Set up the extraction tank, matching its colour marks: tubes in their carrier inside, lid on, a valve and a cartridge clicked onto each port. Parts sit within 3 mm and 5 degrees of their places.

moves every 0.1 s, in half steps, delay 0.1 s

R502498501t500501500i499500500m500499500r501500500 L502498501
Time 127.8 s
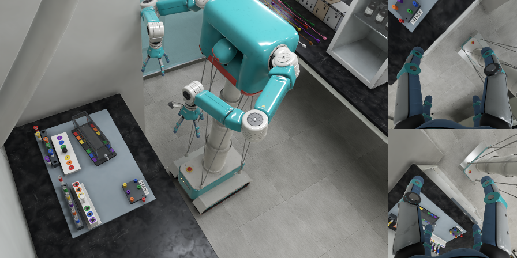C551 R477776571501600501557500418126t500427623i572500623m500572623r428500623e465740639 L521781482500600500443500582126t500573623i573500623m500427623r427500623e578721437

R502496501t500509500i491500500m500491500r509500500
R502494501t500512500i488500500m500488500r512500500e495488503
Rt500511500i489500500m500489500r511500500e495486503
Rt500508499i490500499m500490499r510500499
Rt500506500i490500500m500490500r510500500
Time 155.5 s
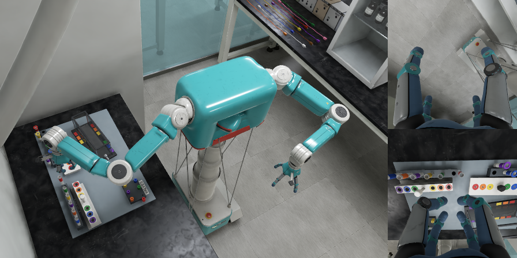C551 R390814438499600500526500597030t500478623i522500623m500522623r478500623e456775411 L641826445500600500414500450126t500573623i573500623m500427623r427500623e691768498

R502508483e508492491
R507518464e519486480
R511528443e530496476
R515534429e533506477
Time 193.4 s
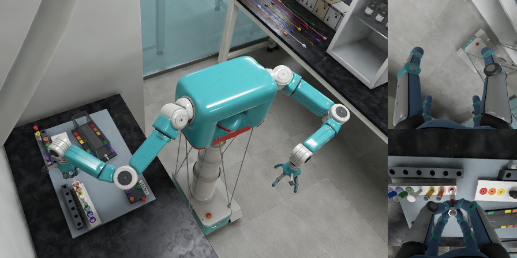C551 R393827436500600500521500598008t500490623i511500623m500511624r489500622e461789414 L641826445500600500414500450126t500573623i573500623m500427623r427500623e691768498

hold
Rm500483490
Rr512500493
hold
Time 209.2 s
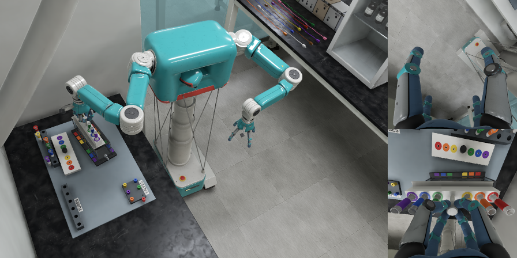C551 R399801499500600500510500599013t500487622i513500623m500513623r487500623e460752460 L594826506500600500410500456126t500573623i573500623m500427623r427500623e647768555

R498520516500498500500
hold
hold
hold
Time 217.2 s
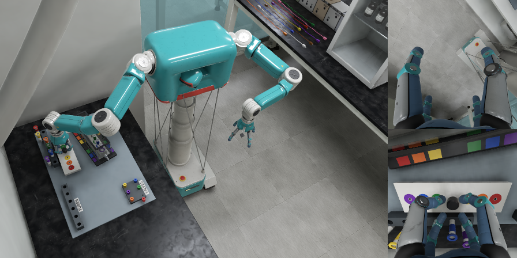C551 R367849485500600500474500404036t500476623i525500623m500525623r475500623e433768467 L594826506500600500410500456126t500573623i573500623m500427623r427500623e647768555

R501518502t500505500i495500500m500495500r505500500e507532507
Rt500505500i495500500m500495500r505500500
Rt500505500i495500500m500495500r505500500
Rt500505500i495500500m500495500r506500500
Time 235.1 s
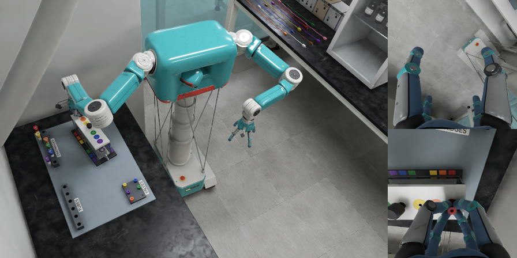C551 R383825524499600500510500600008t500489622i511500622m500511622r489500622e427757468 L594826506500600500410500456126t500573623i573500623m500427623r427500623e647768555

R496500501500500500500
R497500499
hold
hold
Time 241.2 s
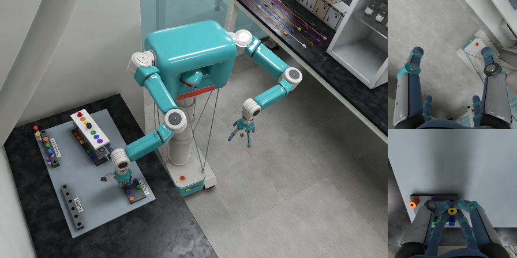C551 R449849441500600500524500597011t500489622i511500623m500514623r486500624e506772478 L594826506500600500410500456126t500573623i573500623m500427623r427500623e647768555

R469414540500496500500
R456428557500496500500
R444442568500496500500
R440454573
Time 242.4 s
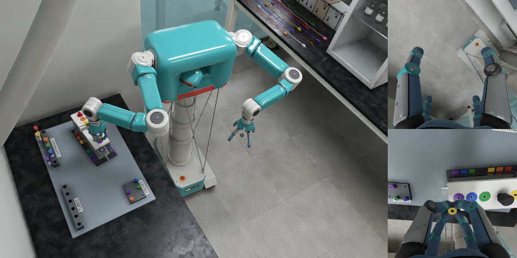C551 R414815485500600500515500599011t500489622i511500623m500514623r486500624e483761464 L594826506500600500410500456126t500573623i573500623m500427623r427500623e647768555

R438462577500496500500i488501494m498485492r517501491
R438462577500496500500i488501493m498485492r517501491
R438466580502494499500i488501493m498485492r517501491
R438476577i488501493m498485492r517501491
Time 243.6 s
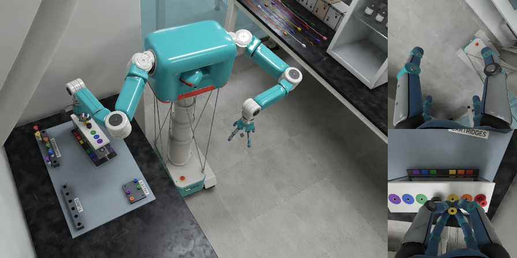C551 R393819511500600500509500600011t500489623i511500623m500514623r487500624e447766463 L594826506500600500410500456126t500573623i573500623m500427623r427500623e647768555

Ri488502494m498485492r517502491
R499506503i488502494m498484492r517502491
R499512503i488502494m498484492r517502491
R498514501t499507496i488502494m498484492r518502491
R498514501i488502494m498484491r518502490
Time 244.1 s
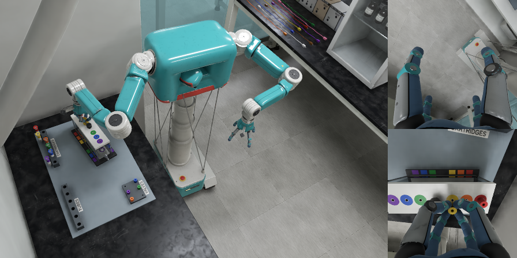C551 R393821511500600500509500600011t500489623i511500623m500513623r487500624e447767463 L594826506500600500410500456126t500573623i573500623m500427623r427500623e647768555

R499512503i488502494m498484491r517502490
R499510503i488502494m498485491r517502490
R498504501i488502494m498485492r517502491
Ri487502493m498486492r516501491
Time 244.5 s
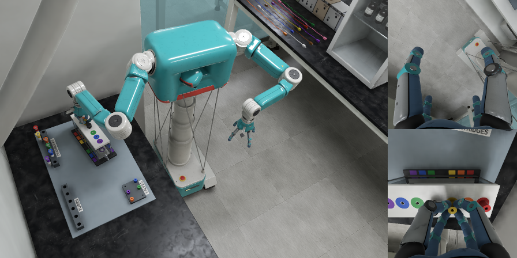C551 R393824512500600500509500600011t500488623i512500623m500513623r488500623e447768463 L594826506500600500410500456126t500573623i573500623m500427623r427500623e647768555

Ri487501493m498486492r516501491
Ri487501493m498486492r516501491
Rt499510495i485501492m498485492r518501490
R500500500t499515491i478502486m497479487r523502485
R500502500t499515491i477502485m497478486r524502485
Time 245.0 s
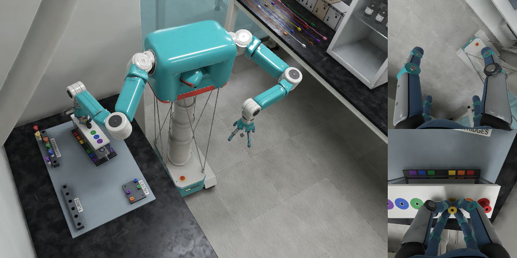C551 R393824511500600500509500600011t500488623i512500623m500512623r488500623e447768463 L594826506500600500410500456126t500573623i573500623m500427623r427500623e647768555

R498506501t499515491i477502485m497478486r524502484
R498508501t499515491i478502485m497478485r524502484
R498510501t499516490i477501484m497476484r526501483
R498514501t499518489i474501482m498474482r528501480
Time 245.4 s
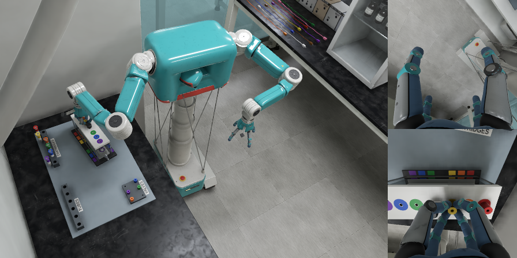C551 R393825511500600500509500600010t500489622i511500623m500512622r488500623e447768463 L594826506500600500410500456126t500573623i573500623m500427623r427500623e647768555

R500518500t499520487i472501479m498472480r531501477
R498522501t499521486i471501478m498471478r532501476
R498524501i470500477
R498530501
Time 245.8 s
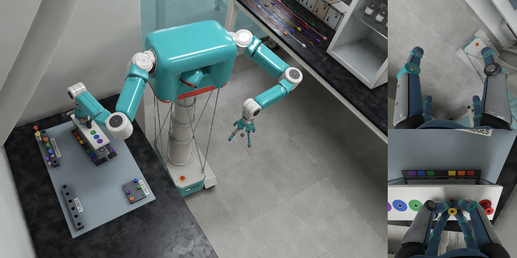C551 R393825511499600500509500600009t500489622i510500622m500512622r488500622e447769464 L594826506500600500410500456126t500573623i573500623m500427623r427500623e647768555

R498534501
R496500501
R497500499
R498504501500500500500
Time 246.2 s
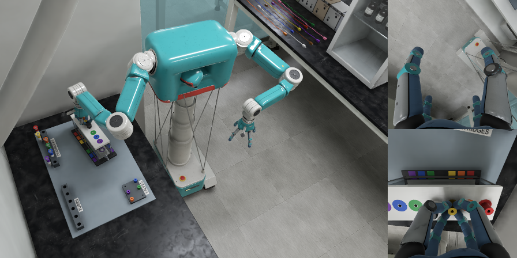C551 R393825511500600500509500600009t500489622i510500622m500512622r488500623e447769463 L594826506500600500410500456126t500573623i573500623m500427623r427500623e647768555

R498502501
hold
hold
R498500501t500514492i479500487m500479487r522500486
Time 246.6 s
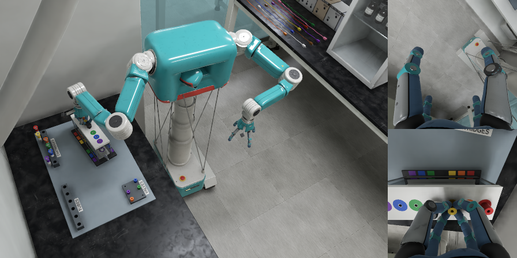C551 R393825511500600500509500600009t500489622i510500622m500512622r488500623e447769463 L594826506500600500410500456126t500573623i573500623m500427623r427500623e647768555

R498498501t500503499i494500498m500495498r506500498
Rt500499500i501500500m500501500r499500500
Rt500498500i502500500m500502500r498500500
Rt500497499i503500499m500503499r497500499
Rt500495499i506500499m500504499r495500499
Rt500494500i507500500m500506500r495500500
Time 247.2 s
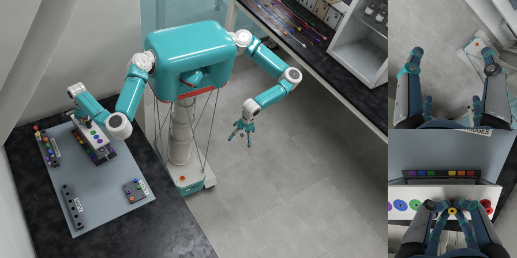C551 R393825511500600500509500600015t500486622i513500622m500515622r485500623e447769463 L594826506500600500410500456126t500573623i573500623m500427623r427500623e647768555

Rm500504501
hold
Rt500499501
Re492470496
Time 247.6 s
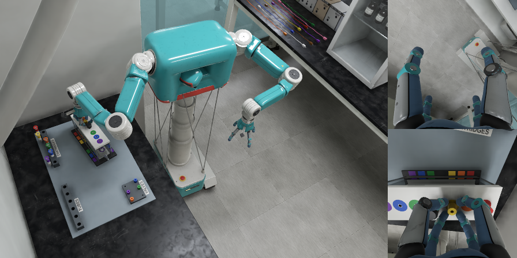C551 R392825511500600500509500600025t500481622i519500623m500519623r480500623e447769463 L594826506500600500410500456126t500573623i573500623m500427623r427500623e647768555

Re486444493
Re481430493
R498498501e481432496
R498486501t500498500i502500500m500502500r498500500e484444501
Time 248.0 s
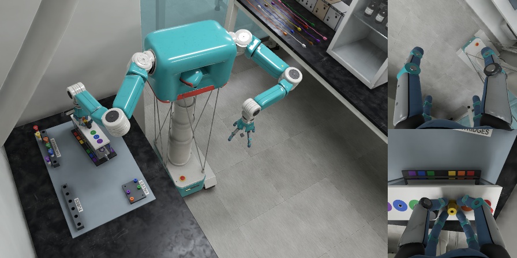C551 R392825511500600500509500600026t500480623i520500623m500520623r480500623e445759462 L594826506500600500410500456126t500573623i573500623m500427623r427500623e647768555

R501464502e499456498
R508442494500502500500e517464496
R525426479
R544434461500504500500
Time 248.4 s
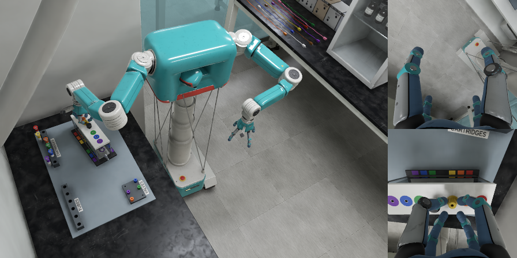C551 R394816510500600500510500600029t500479623i521500623m500521623r479500623e448746461 L593826506500600500410500456126t500573623i573500623m500427623r427500623e647768555

R563474444500504500500
R575508432500504500500
R577524428500504500500e624520507
R576530430499506498500
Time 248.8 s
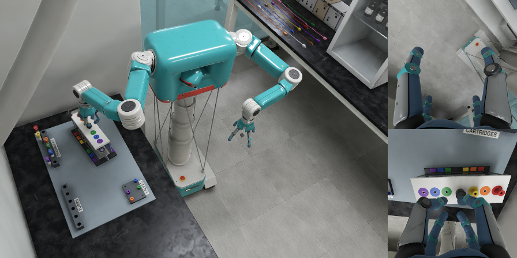C551 R408813497499600500513500599029t500478623i522500623m500521623r478500623e472745461 L594826506500600500410500456126t500573623i573500623m500427623r427500623e647768555

R576532430
R576532430500504500500
R576532430500504500500
R576532430500506500500
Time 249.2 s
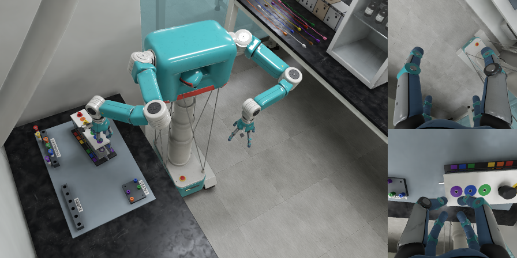C551 R422819484500600500516500599029t500478623i522500623m500521623r478500623e490747466 L593826506500600500410500456126t500573623i573500623m500427623r427500623e647768555

R575532429e570498540
R575530429500504500500e562500540
R576530430499506498500e558518541
R575532432e548516536
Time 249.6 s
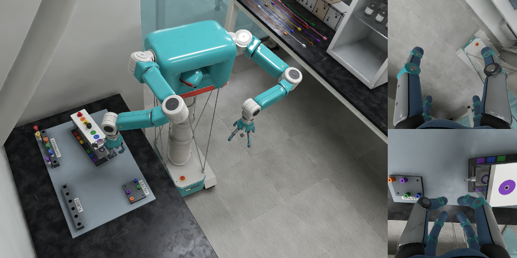C551 R439827468500600501519500598029t500478623i522500623m500521623r478500623e507747474 L594826506500600500410500456126t500573623i573500623m500427623r427500623e647768555

R575534432500504500500e527492523
R570542435500506500500e511482509
R557560445e505510504
R540568462498504501500e501540502
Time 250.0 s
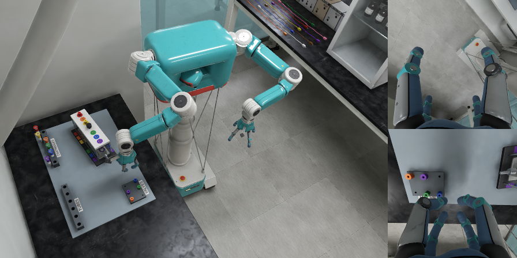C551 R455835453500600501522499597029t500478623i522500623m500521623r478500623e513747480 L594826506500600500410500456126t500573623i573500623m500427623r427500623e647768555

R521562481e499552503
R507544496499502498500
R500518500
hold
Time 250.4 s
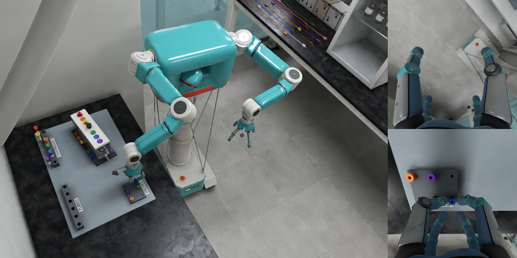C551 R461849448500600500525500597029t500478623i522500623m500521623r478500623e513756480 L594826506500600500410500456126t500573623i573500623m500427623r427500623e647768555

hold
hold
hold
R501510504
R503522505t500504500i497500500m500497500r504500500e502530506
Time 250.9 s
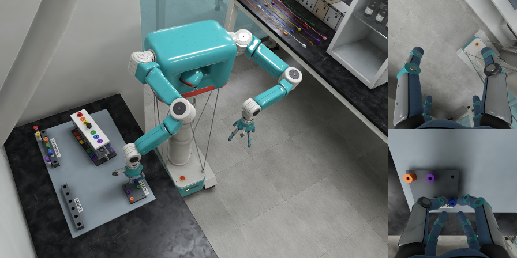C551 R461849448500600500525500597029t500478623i522500623m500521623r478500623e513756480 L594826506500600500410500456126t500573623i573500623m500427623r427500623e647768555

R502530503t500505500i496500500m500496500r505500500
R501526502t500505500r505500500
R500514500t500505500i496500500m500496500r505500500
Rt500505500i496500500m500496500r505500500
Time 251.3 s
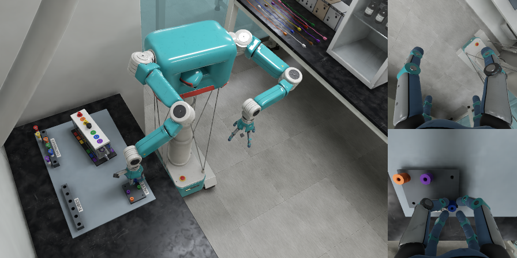C551 R461855448500600500525500597022t500483623i519500623m500519623r482500623e513761481 L594826506500600500410500456126t500573623i573500623m500427623r427500623e647768555

Rt500505500i496500500m500496500r505500500
Rt500505500i496500500m500496500r505500500
Rt500505500i495500500m500496500r506500500
Rt500500499m500501500r501500499
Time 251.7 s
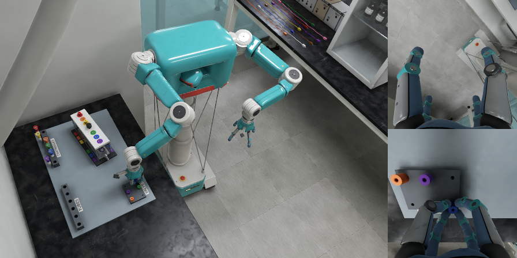C551 R461855448500600500525500597013t500488624i514500623m500515623r487500624e513762481 L594826506500600500410500456126t500573623i573500623m500427623r427500623e647768555

R498494504t500502499i499500500m500499500r503500499
R494478506t500507496i493500496m500491496r510500495
R489460509t500512494i486500492m500483492r517500491e503472498
R469446525500498500500t500515492i480500488m500479488r522500487e502470496
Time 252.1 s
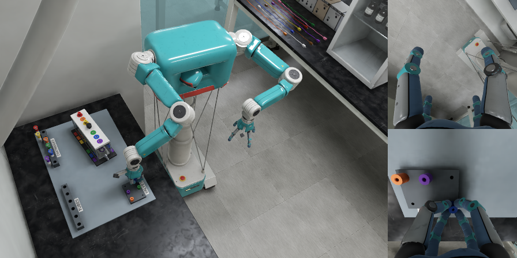C551 R461853449500600500524500597012t500489623i513500623m500514623r488500624e513759481 L594826506500600500410500456126t500573623i573500623m500427623r427500623e647768555

R448440544500494500500t500512493i484500490m500483490r518500489e501484497
R435440555500494500500t500510495i487500493m500487493r515500492e496506498
R434442556500494500500e494526499
R432444557500494500500e483522489
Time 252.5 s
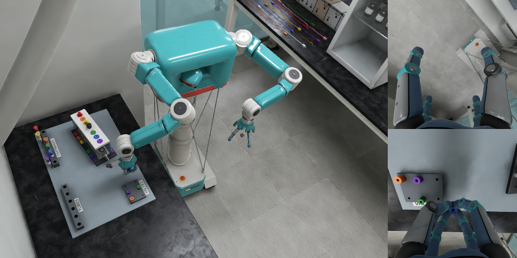C551 R451842456500600500522500598010t500490623i512500622m500514623r489500623e513758480 L594826506500600500410500456126t500573623i573500623m500427623r427500623e647768555

R432446557500494500500t500511494m500485492r516500491e469502475
R432446557500496500500t500510495m500486493r515500492
R432446557500496500500
R432444557500494500500
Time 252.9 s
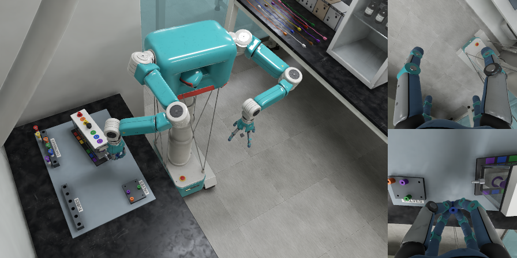C551 R435829470500600500517500598010t500490623i512500622m500514623r489500624e504758474 L594826506500600500410500456126t500573623i573500623m500427623r427500623e647768555

R432444557502494499500
R432446557502494499500
R430448558500494500500
R433464558500494500500
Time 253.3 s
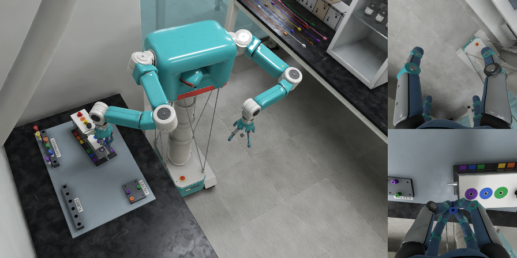C551 R422819480500600500513500599010t500490623i512500622m500514623r488500624e493757467 L594826506500600500410500456126t500573623i573500623m500427623r427500623e647768555

R437486554500494500500
R457512536
R481530515501498502500
R496524505e494510502
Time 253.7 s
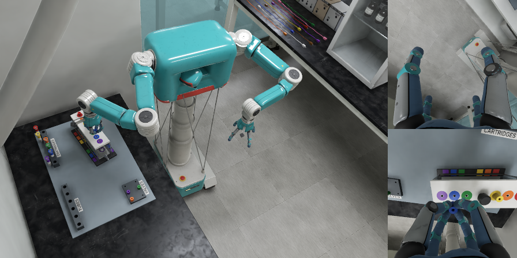C551 R410816491501600500510500600010t500490623i512500622m500514623r488500624e476758462 L593826506500600500410500456126t500573623i573500623m500427623r427500623e647768555

hold
hold
hold
R502504499
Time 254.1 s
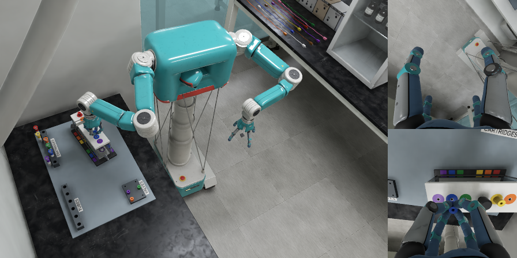C551 R409819491500600500509500600010t500490623i512500622m500514623r488500624e476759462 L593826506500600500410500456126t500573623i573500623m500427623r427500623e647768555

R503512498
R502514499
R500512500
R499512503
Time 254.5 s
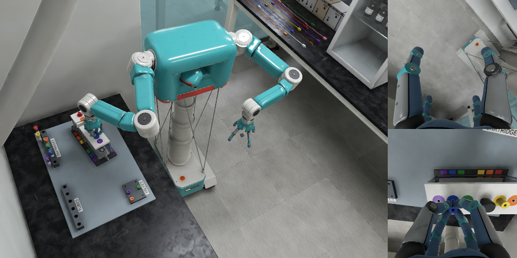C551 R410822491500600500509500600010t500490623i512500622m500514623r488500624e477761462 L594826506500600500410500456126t500573623i573500623m500427623r427500623e647768555

R499510503
hold
hold
hold
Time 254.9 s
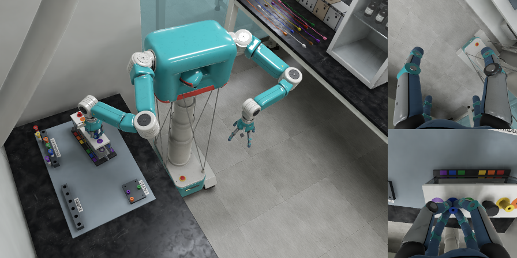C551 R410824491500600500509500600010t500490623i512500622m500514623r488500624e477762463 L594826506500600500410500456126t500573623i573500623m500427623r427500623e647768555

R500498500t500514491i482499489m500480488r521499486
R500500500t500517490i479499487m500478486r524499484
R500504500i479499486
R499508503t500516490i478499486m500477486r524499484
R499510503i478499486r524499484
R499512503t500517489i477499485m500476485r525499483
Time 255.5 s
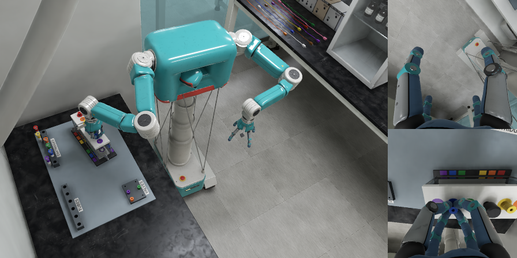C551 R410825491500600500509500600009t500490623i512500622m500513623r489500623e477763463 L594826506500600500410500456126t500573623i573500623m500427623r427500623e647768555

R499516503t500520487i474499482m500473481r529499479
R498520501t500522485i471499479m500470478r531499476
R498522501t500522484i471500478r531500475
R498526501m500470478
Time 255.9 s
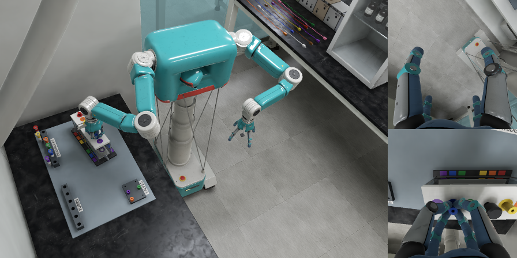C551 R410825491499600500509500600009t500491623i512500622m500513622r489500623e477763463 L594826506500600500410500456126t500573623i573500623m500427623r427500623e647768555

R498530501r531500476
R498534501
R497500499
hold
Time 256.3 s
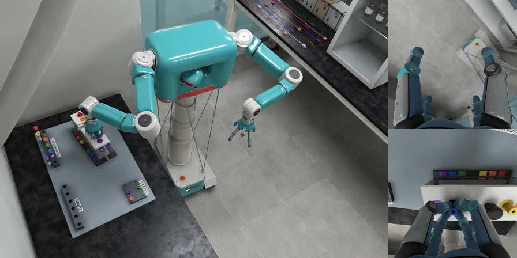C551 R410825491499600500509501600008t500491622i512500621m500513622r490500622e477763463 L594826506500600499410500456126t500573623i573500623m500427623r427500623e647768555

hold
hold
hold
hold
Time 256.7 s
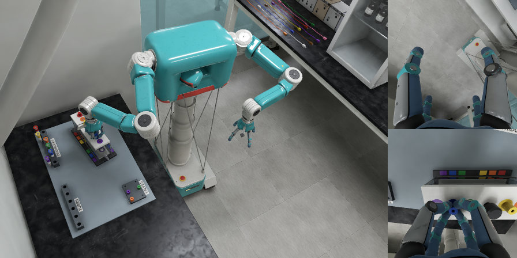C551 R410825491500600500509500600009t500491622i511500621m500513622r489500623e477763463 L594826506500600500410500456126t500573623i573500623m500427623r427500623e647768555

R498500501t500512494i484500492m500483491r518500490
R498498501t500499500i499500500m500499500r501500500
Rt500499500i501500500m500501500r499500500
Rt500498499i502500499m500502499r498500499
Rt500497499i503500499m500503499r497500499
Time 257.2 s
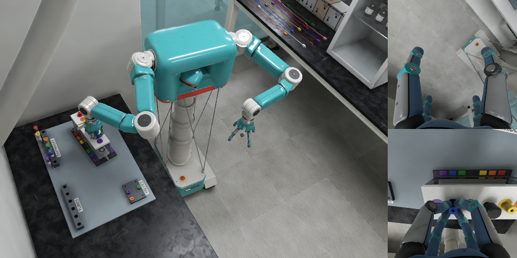C551 R410825491500600500509500600013t500489623i513500622m500515623r487500624e477763463 L594826506500600500410500456126t500573623i573500623m500427623r427500623e647768555

Rt500493500i506500500m500506500r494500500
Rt500493501i507500501m500507501r493500500
Ri504500501m500504501r495500500
Ri502500501m500500501
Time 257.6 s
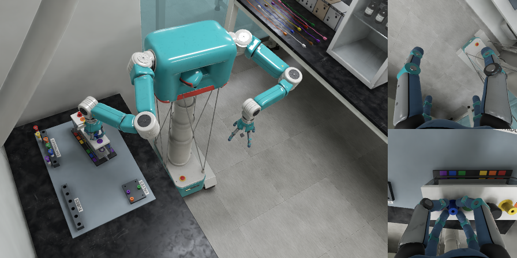C551 R410825490500600500509500600025t500482623i519500622m500520623r482500623e477763463 L594826506500600500410500456126t500573623i573500623m500427623r427500623e647768555

R499494503t500497500i502500501m500501500r497500500
R501476502m500501500
R504458495
R523460473499502498500
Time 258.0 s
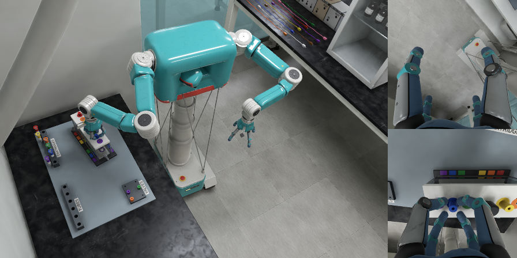C551 R410822490500600500509500600029t500479623i521500623m500521623r479500623e477762463 L593826506500600500410500456126t500573623i573500623m500427623r427500623e647768555

R542474448499504498500i501500500
R555500430500506500500
R559524425501506502500
R557538424500506500500
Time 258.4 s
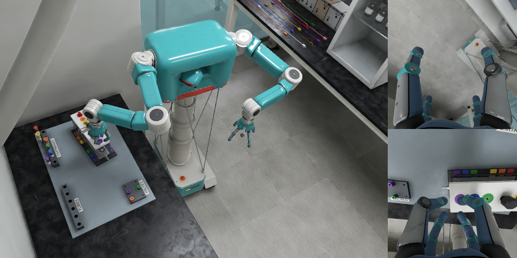C551 R421821476500600500513500599030t500479623i522500623m500522623r478500623e492757467 L594826506500600500410500456126t500573623i573500623m500427623r427500623e647768555

R557540426500506500500
R557538426500506500500e546506527
R559538425500506500500e537504523
R559538425497506499500e530506521
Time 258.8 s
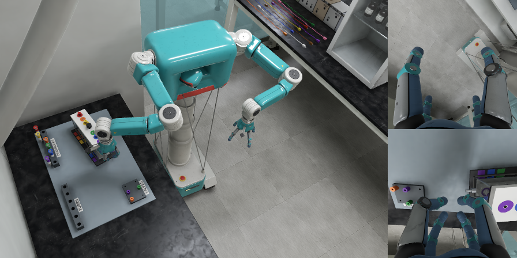C551 R434830460500600501517499598030t500479623i522500623m500522623r478500623e503758473 L594826506500600500410500456126t500573623i573500623m500427623r427500623e647768555

R557540426498506501500e524512518
R557540426500506500500
R555538428500506500500
R554540429
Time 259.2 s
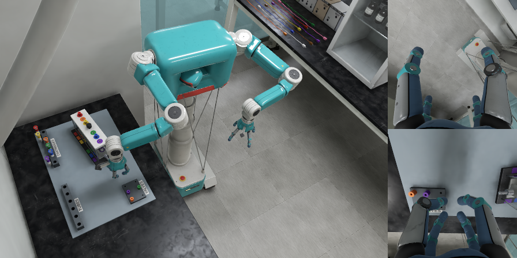C551 R445838446500600501521499598030t500479623i522500623m500522623r478500623e507760475 L594826506500600500410500456126t500573623i573500623m500427623r427500623e647768555

R551542433499504498500
R537540451499504498500
R518534473498504501500
R506520491
